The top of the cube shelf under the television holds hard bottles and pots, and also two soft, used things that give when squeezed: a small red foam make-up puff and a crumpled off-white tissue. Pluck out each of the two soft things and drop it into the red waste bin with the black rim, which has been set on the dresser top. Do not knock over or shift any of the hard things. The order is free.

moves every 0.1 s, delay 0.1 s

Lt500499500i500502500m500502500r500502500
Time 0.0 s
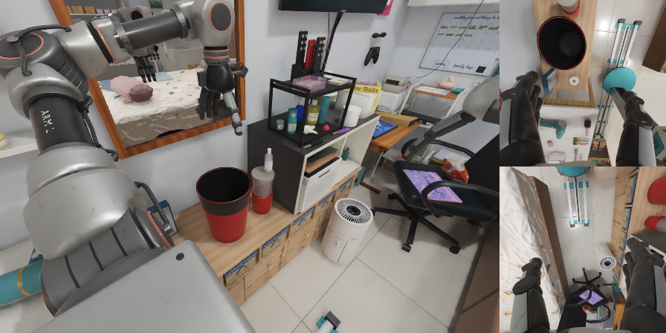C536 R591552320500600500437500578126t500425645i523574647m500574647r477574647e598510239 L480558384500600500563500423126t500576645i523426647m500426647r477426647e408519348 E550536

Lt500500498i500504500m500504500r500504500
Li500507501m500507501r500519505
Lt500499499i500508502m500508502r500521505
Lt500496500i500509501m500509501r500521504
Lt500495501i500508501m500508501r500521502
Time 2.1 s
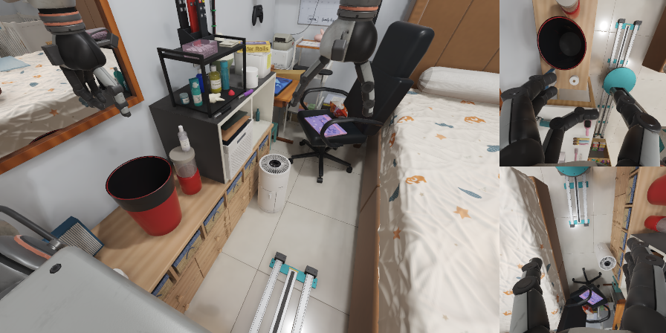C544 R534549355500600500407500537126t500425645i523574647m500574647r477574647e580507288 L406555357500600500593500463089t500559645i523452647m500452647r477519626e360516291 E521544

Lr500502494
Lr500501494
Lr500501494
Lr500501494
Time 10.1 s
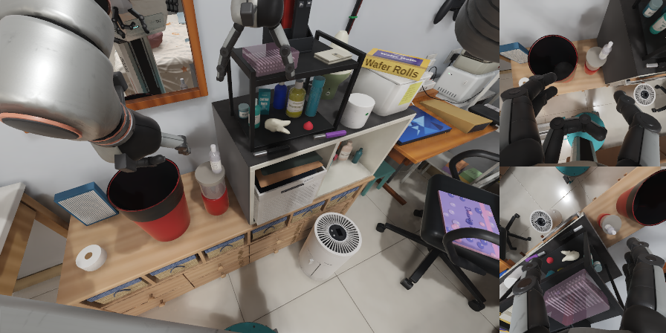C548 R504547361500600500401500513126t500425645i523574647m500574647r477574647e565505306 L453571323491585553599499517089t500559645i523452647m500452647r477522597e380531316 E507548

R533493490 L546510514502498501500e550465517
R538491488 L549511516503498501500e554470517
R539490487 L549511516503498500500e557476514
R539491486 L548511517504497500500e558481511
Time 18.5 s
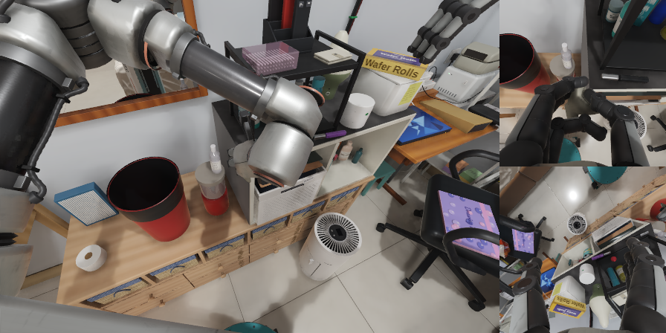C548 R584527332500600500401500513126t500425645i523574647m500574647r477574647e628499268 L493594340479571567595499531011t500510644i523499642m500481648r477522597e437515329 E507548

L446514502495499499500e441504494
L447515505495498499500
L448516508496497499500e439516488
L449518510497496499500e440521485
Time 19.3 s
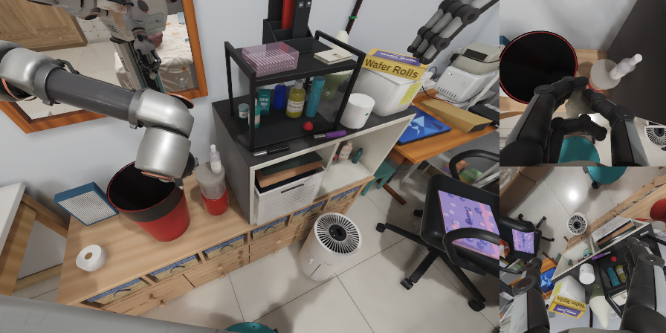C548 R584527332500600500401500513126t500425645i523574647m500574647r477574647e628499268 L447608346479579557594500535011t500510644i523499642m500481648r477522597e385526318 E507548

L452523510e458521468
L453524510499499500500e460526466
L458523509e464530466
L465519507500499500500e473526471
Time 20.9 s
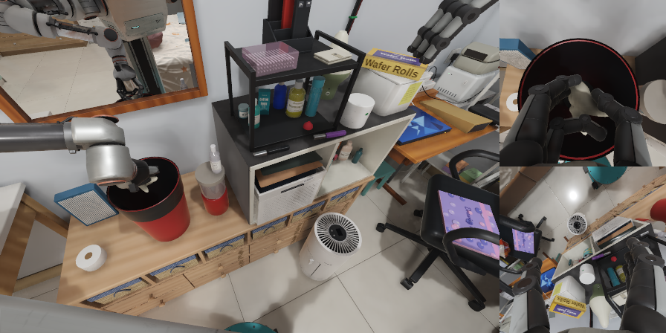C548 R584527332500600500401500513126t500425645i523574647m500574647r477574647e627499268 L413626353477581554592500538036t500526646i523487646m500472648r477522597e356544294 E507548

Li500487501m500493499
Lt500504499i500487500
Li500486500
hold
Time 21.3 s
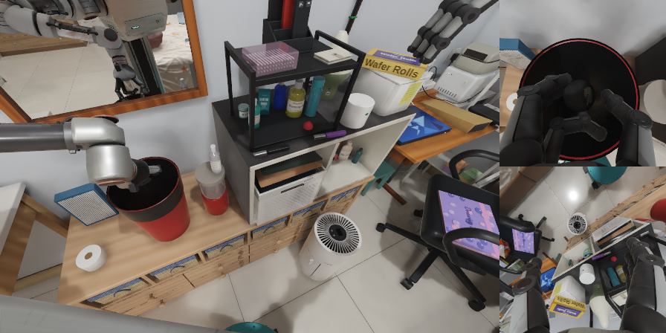C548 R584527332500600500401500513126t500425645i523574647m500574647r477574647e627499268 L413626353477581554592500538058t500539645i523472647m500463647r477522597e356544294 E507548

hold
Li500498500
hold
hold
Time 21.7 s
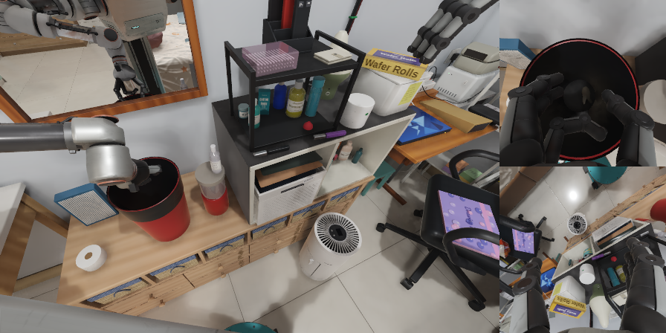C548 R584527332500600500401500513126t500425645i523574647m500574647r477574647e627499268 L413626353477581554592500539059t500539645i523463647m500463646r477522597e356544294 E507548

hold
hold
hold
hold
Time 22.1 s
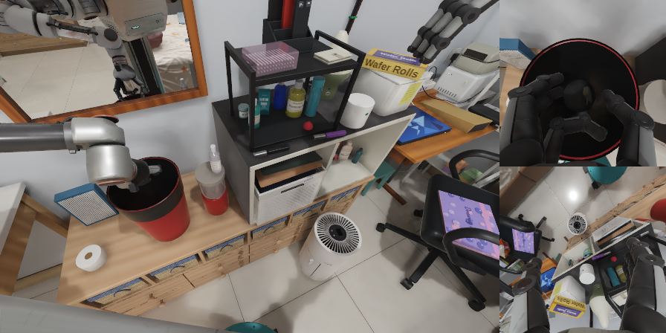C548 R584527332500600500401500513126t500425645i523574647m500574647r477574647e627499268 L413626353477581554592500538059t500539645i523463647m500463646r477522597e356544294 E507548

hold
L510494498
L522487495
L533481493
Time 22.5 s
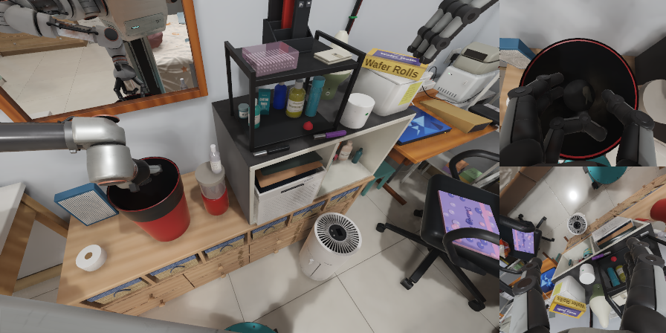C548 R584527332500600500401500513126t500425645i523574647m500574647r477574647e628499268 L415625353478581554592500538059t500539645i523463647m500463646r477522597e357543295 E507548

L541477491501501500500e527482531
L545476491
L545477491501501501500
L546478492501502501500
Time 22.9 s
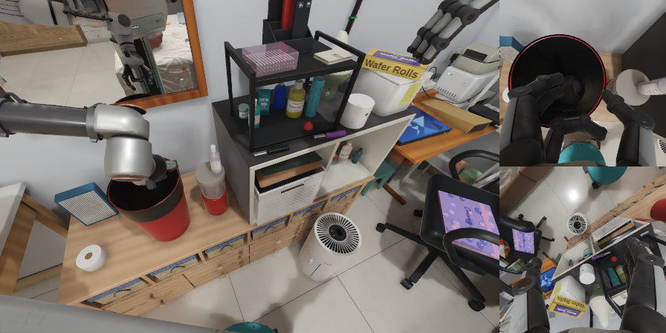C548 R584528332500600500401500513126t500425645i523574647m500574647r477574647e627499268 L431616349478580556593499538059t500539645i523463647m500463646r477522597e368537308 E507548

L547479492501503501500e546482531
L547481493502503501500e548481528
L547481493503503501500
L548482494503504501500
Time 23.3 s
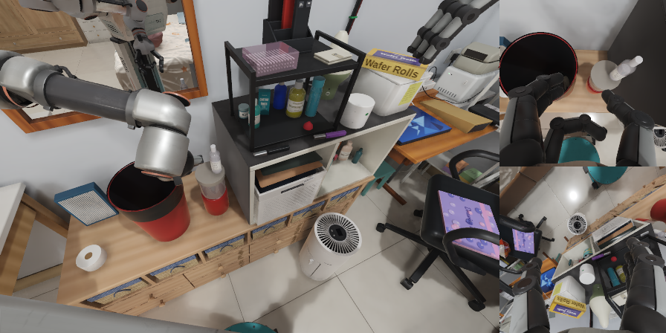C548 R584527332500600500401500513126t500425645i523574647m500574647r477574647e627499268 L452606345479578558594500534059t500539645i523463647m500463646r477522597e388529321 E507548

L548484495503504501500
L548486498503504501500
L549487500503505501500e550490511
L550489504503505500500e548490507
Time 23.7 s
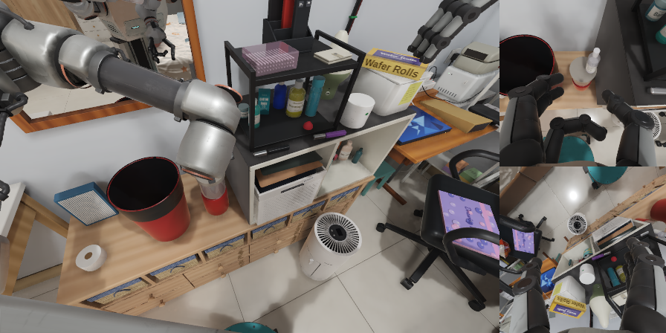C548 R584527332500600500401500513126t500425645i523574647m500574647r477574647e627499268 L473598343481575563596500529059t500539645i523463647m500463646r477522597e410524329 E507548

L550491507503505500500e546495505
L550494510503505500500
L549496513503505500500
L548498516503506500500
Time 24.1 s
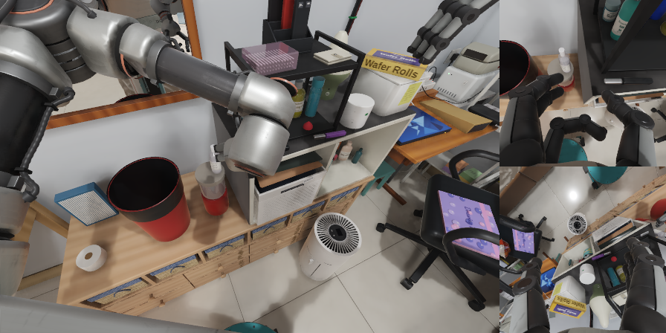C548 R584527332500600500401500513126t500425645i523574647m500574647r477574647e627499268 L495595346484572568597500522059t500539645i523463647m500463646r477522597e431522332 E507548

L548500518504506500500
L547501520504505500500
L546501521503505500500
L546501522503506500500
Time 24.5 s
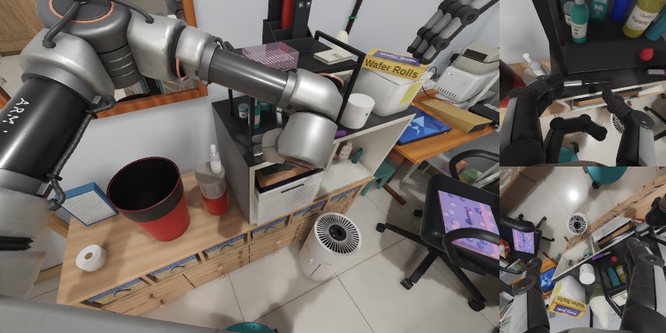C548 R584527332500600500401500513126t500425645i523574647m500574647r477574647e627499268 L517594353489569572599500515059t500539645i523463647m500463646r477522597e448524331 E507548

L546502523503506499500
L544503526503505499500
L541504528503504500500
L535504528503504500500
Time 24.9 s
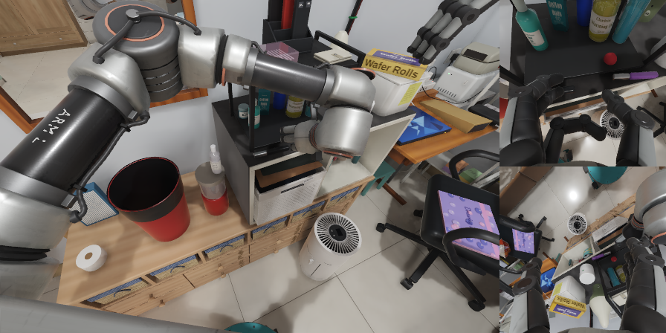C548 R584527332500600500401500513126t500425645i523574647m500574647r477574647e627499268 L537595363494566575600500508059t500539645i523463647m500463646r477522597e463529329 E507548

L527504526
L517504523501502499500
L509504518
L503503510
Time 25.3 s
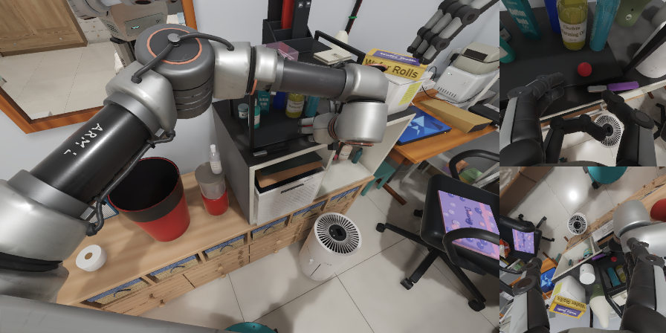C548 R584528332500600500401500513126t500425645i523574647m500574647r477574647e627499268 L549596372495565576600501505059t500539645i523463647m500463646r477522597e473534326 E507548

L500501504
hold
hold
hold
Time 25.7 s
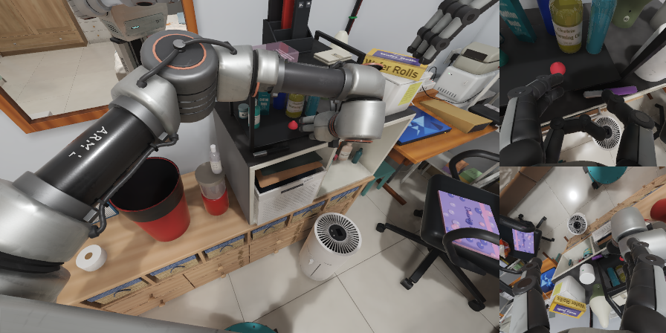C548 R584527332500600500401500513126t500425645i523574647m500574647r477574647e627499268 L551597376497565576600500504059t500539645i523463647m500463646r477522597e474536326 E507548

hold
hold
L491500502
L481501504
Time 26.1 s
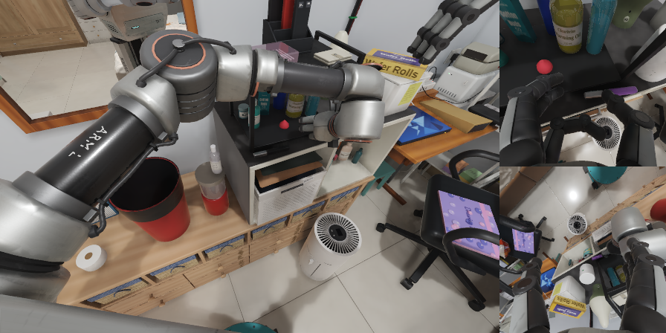C548 R584527332500600500401500513126t500425645i523574647m500574647r477574647e627499268 L551597376497564576600500504059t500539645i523463647m500463646r477522597e474536326 E507548

L469502506501500500500
L462503509
L463506516
L469508522
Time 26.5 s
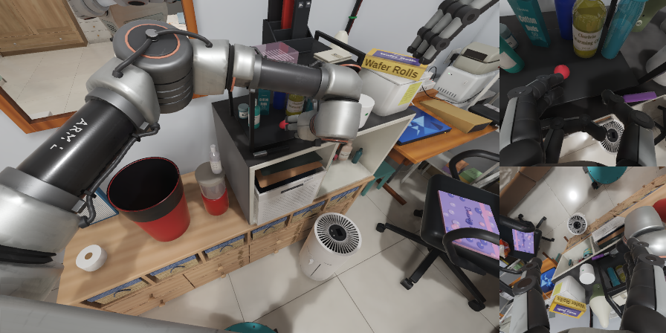C548 R584527332500600500401500513126t500425645i523574647m500574647r477574647e628499268 L539598379497563577600500504059t500539645i523463647m500463646r477522597e462533330 E507548

L481508523
L492507521
L498506516
L500504510
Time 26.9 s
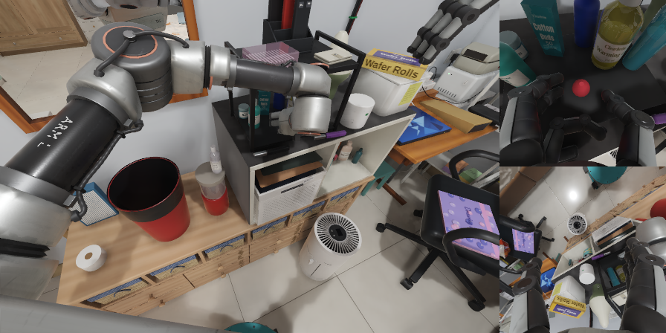C548 R584527332500600500401500513126t500425645i523574647m500574647r477574647e628499268 L530601388497564577600500504059t500539645i523463647m500463646r477522597e455535333 E507548

L500501505
hold
L500500500
hold
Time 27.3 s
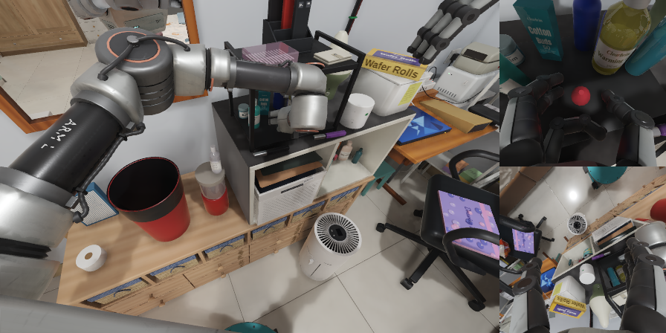C548 R584527332500600500401500513126t500425645i523574647m500574647r477574647e628499268 L530602391497564577600500504059t500539645i523463647m500463646r477522597e455536333 E507548

Lt500490500i500510500m500510500
Lt500482502i500510502m500509503
Lt500478499i500515499m500514499
Lt500478498i500516498m500516498
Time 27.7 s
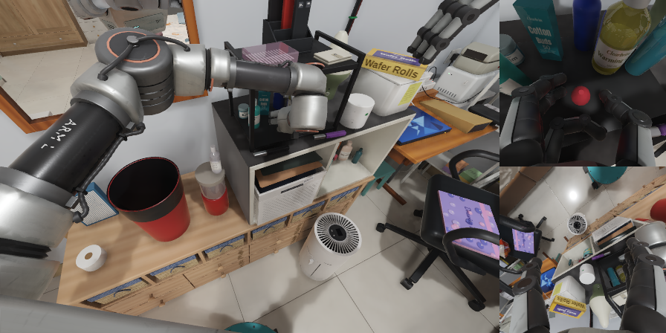C548 R584527332500600500401500513126t500425645i523574647m500574647r477574647e627499268 L530602391497564577600500504046t500532645i523469647m500469647r477522597e455537333 E507548

Lt500477496i500516497m500517497
Li500515497m500514497
Li500514497m500514497
Li500512497m500515496
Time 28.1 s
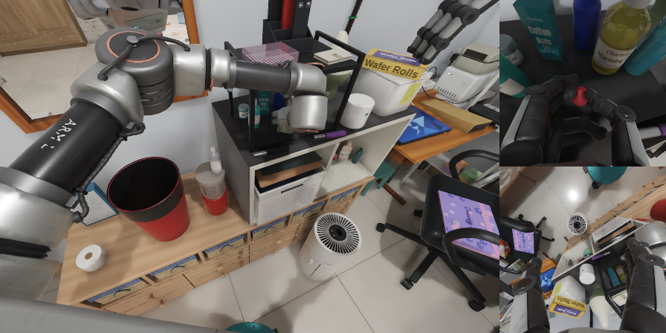C548 R584527332500600500401500513126t500425645i523574647m500574647r477574647e627499268 L530602391497564577600500504009t500510644i523487645m500483646r477522597e455537333 E507548

Lm500515496
Lm500514495
Lt500494497i500502499
hold
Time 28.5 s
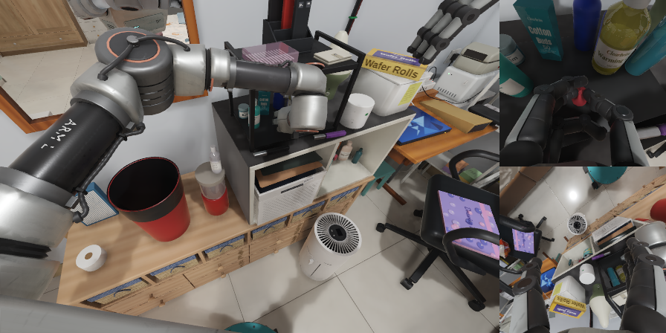C548 R584527332500600500401500513126t500425645i523574647m500574647r477574647e628499268 L530602391497564577600500504005t500509644i523498642m500486647r477522597e455536333 E507548

hold
hold
hold
hold
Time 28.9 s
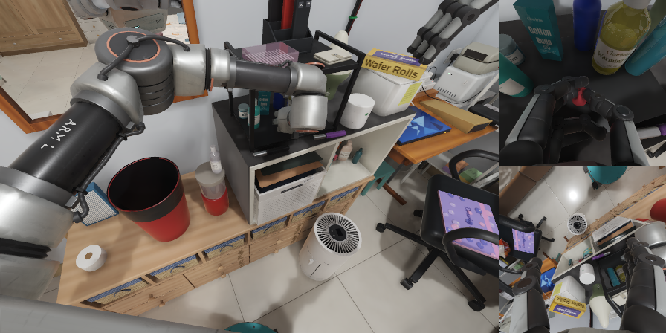C548 R584527332500600500401500513126t500425645i523574647m500574647r477574647e628499268 L530602391497564577600500504005t500509644i523499642m500486647r477522597e455536333 E507548

L502497494
L504493487
L506491476
L508492467
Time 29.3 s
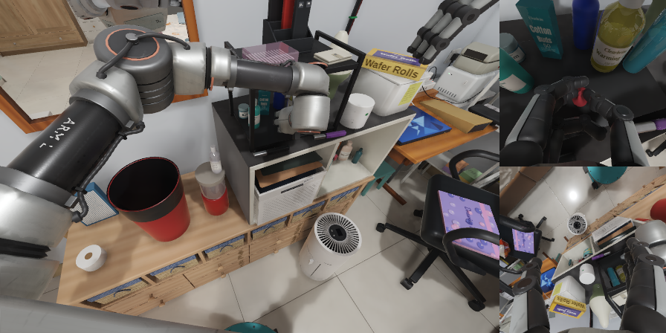C548 R584528332500600500401500513126t500425645i523574647m500574647r477574647e628499268 L531601388497564577600500504005t500509644i523499642m500486647r477522597e455535333 E507548

L508493469
L507494476
L504496487
hold
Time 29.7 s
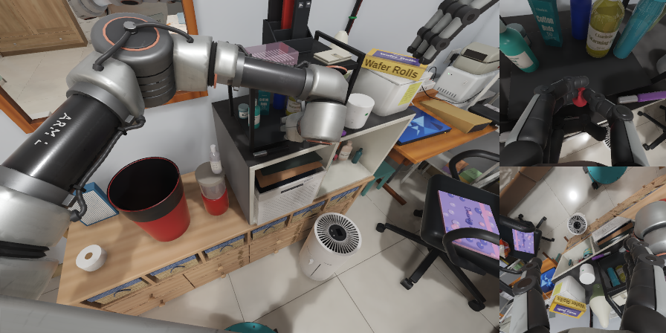C548 R584527332500600500401500513126t500425645i523574647m500574647r477574647e627499268 L534598376497564577600500504005t500509644i523499642m500486647r477522597e457531332 E507548

hold
hold
hold
hold
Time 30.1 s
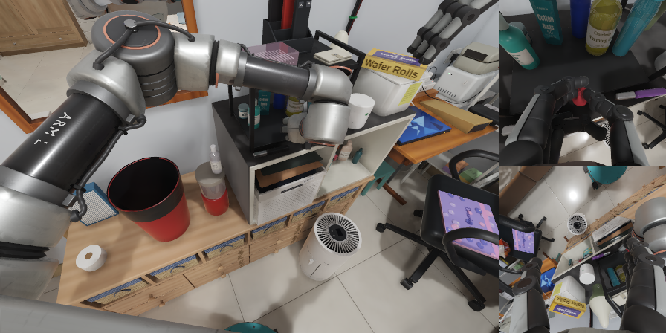C548 R584527332500600500401500513126t500425645i523574647m500574647r477574647e628499268 L534597375497564577600500504005t500509644i523499642m500486647r477522597e458531331 E507548

hold
L497498489
L492495476
L483492466499499500500e490484498
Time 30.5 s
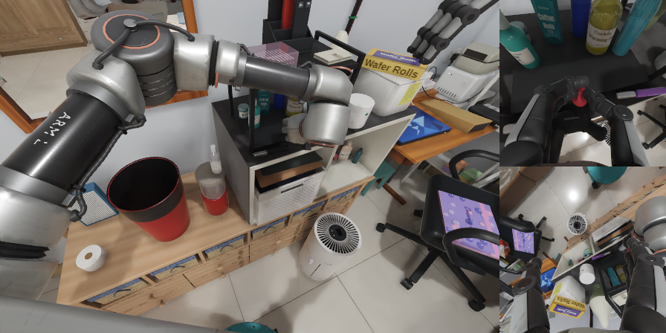C548 R584528332500600500401500513126t500425645i523574647m500574647r477574647e627499268 L534597373497564577600500504005t500509644i523499642m500486647r477522597e458531331 E507548

L475491462498497500500
L467494463497495500500
L461496468497495500500
L456498474496494500500
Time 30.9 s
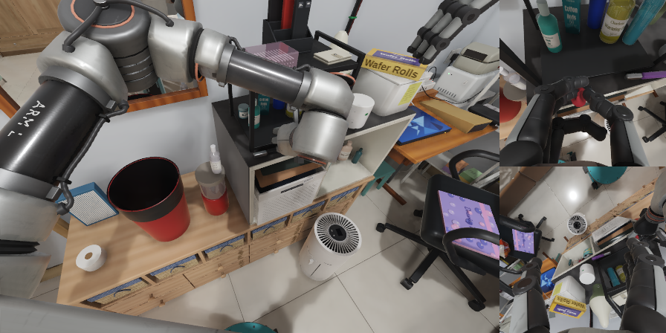C548 R584527332500600500401500513126t500425645i523574647m500574647r477574647e627499268 L523594358495565575600499508005t500509644i523499642m500487647r477522597e451524331 E507548

L453500479495493500500
L452502482495493500500
L451504485496493500500
L450506489496493500500
